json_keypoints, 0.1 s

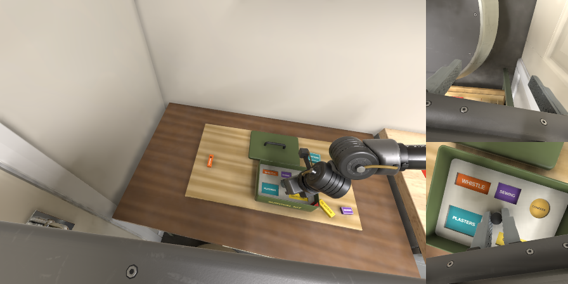R 418 -223 883, 33 15 -93, 43 -90 0, 17. L 72 274 425, 9 0 -100, 21 98 2, 110. Camera 122 9 1519, 57 7 -82, 12 -99 0
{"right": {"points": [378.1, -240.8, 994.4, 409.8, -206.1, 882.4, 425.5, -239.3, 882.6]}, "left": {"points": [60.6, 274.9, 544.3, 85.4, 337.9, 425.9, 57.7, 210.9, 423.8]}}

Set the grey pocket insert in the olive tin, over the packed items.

{"right": {"points": [378.1, -241.0, 994.2, 407.0, -200.5, 882.3, 428.3, -245.5, 882.5]}}
